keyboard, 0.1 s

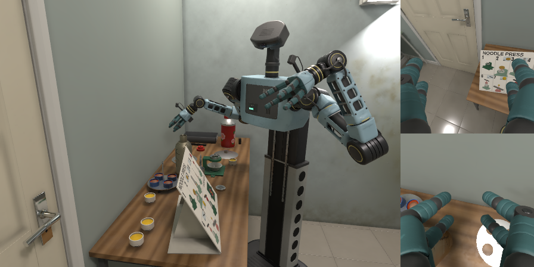R -169 418 1599, -73 69 -3, -5 0 100, 40, tips 19 -29 131, 19 28 131, -19 28 131, -19 -28 131. L 227 137 827, -84 50 -22, -16 16 97, 112, tips 19 66 131, 19 -66 131, -19 -66 131, -19 66 131. Base. Camera 684, 0 28 96, 100 1 0

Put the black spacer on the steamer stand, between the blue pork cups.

R> x1 B -10 3 -2.9
